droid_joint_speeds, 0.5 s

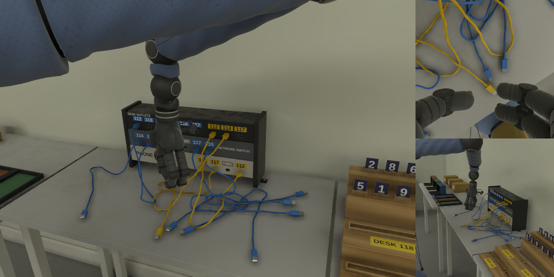R joints 108 55 -124 127 -69 0 -66, 559 -315 145, -6 2 -100, -71 -71 3, 27, tips 0 -25 158, 15 24 160, -15 24 160. Torso joints 723. Base. Camera -197 -680 624, 87 29 -39, 30 -95 -4

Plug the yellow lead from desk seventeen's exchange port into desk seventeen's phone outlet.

[-0.22, -0.11, -0.05, 0.10, 0.03, -0.29, -1.17, 0.82, 0.000, 0.000, 0.000, 0.000, 0.000, 0.000, 0.000, 0.000, 0.000, -0.003, 0.000, 0.000, 0.000]
